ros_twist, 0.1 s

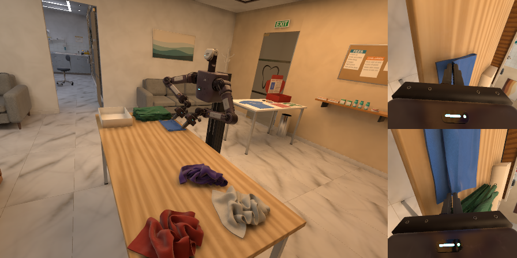R 366 -110 823, 74 -2 -67, 67 -2 74, 3. L 374 116 823, 74 -3 -67, 67 -3 74, 3. Base. Camera 1164 1453 1423, -52 -77 -36, -84 52 11

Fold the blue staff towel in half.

right_twist: {linear: {x: 0.000, y: 0.000, z: -0.005}, angular: {x: 0.00, y: 0.00, z: 0.00}}
right_gripper: {position: 0.004}
left_twist: {linear: {x: 0.000, y: 0.000, z: 0.000}, angular: {x: 0.00, y: 0.00, z: 0.00}}
left_gripper: {position: 0.001}
cmd_vel: {linear: {x: 0.000, y: 0.000}, angular: {z: 0.00}}
